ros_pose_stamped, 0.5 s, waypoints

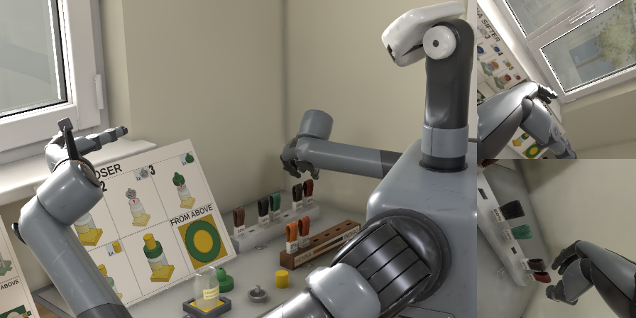R 505 -675 137, -18 -58 -79, 96 -29 0, 32, tips 16 22 124, 26 71 125, 6 70 124, -13 40 66. L 627 45 438, -4 -99 12, -97 7 25, 96, tips 17 13 122, 29 -106 123, 6 -107 125, -18 -107 121. Camera -140 1105 839, 40 -86 -33, -91 -41 -3
right_pose: {position: {x: 0.5046, y: -0.6746, z: 0.1374}, orientation: {x: 0.759, y: 0.566, z: -0.259, w: 0.191}}
right_gripper: {position: 0.0317}
right_thumb: {thumb_x: 0.0163, thumb_y: 0.0223, thumb_z: 0.1237}
right_index: {index_x: 0.0257, index_y: 0.0706, index_z: 0.1247}
right_middle: {middle_x: 0.0056, middle_y: 0.0704, middle_z: 0.1245}
right_ring: {ring_x: -0.0131, ring_y: 0.0404, ring_z: 0.0664}
left_pose: {position: {x: 0.6270, y: 0.0449, z: 0.4382}, orientation: {x: 0.517, y: -0.417, z: 0.447, w: 0.600}}
left_gripper: {position: 0.0960}
left_thumb: {thumb_x: 0.0168, thumb_y: 0.0126, thumb_z: 0.1220}
left_index: {index_x: 0.0291, index_y: -0.1059, index_z: 0.1235}
left_middle: {middle_x: 0.0056, middle_y: -0.1069, middle_z: 0.1246}
left_ring: {ring_x: -0.0180, ring_y: -0.1070, ring_z: 0.1210}

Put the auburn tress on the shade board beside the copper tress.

right_pose: {position: {x: 0.5132, y: -0.7029, z: 0.0942}, orientation: {x: 0.759, y: 0.564, z: -0.260, w: 0.196}}
right_gripper: {position: 0.0319}
right_thumb: {thumb_x: 0.0164, thumb_y: 0.0215, thumb_z: 0.1237}
right_index: {index_x: 0.0257, index_y: 0.0698, index_z: 0.1249}
right_middle: {middle_x: 0.0056, middle_y: 0.0696, middle_z: 0.1244}
right_ring: {ring_x: -0.0133, ring_y: 0.0401, ring_z: 0.0662}
left_pose: {position: {x: 0.6271, y: 0.0451, z: 0.4382}, orientation: {x: 0.517, y: -0.417, z: 0.447, w: 0.600}}
